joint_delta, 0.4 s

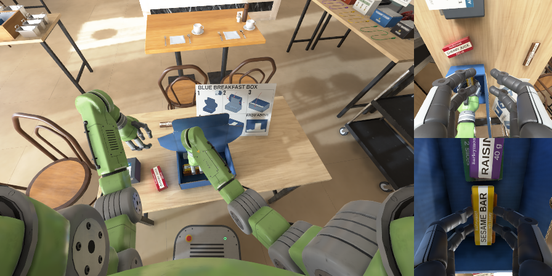R joints -35 1 36 61 139 121 -16, 441 53 54, 0 0 -100, -99 -17 0, 33, tips 18 -24 146, 18 25 146, -18 25 146, -18 -25 146. L joints 20 -17 71 65 124 165 -81, 474 262 230, 10 -28 -96, 99 10 7, 25, tips 18 20 147, 18 -20 147, -18 -20 146, -18 20 146. Torso joints 776. Base. Head 0 57. Camera 102 2 829, 54 0 -84, 0 -100 0

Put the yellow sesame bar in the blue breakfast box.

R500490526542442594442514t500492500i500508500m500508500r500492500 L331500678307401453685501i500500500m500500500r500500500 B500500500 E500500
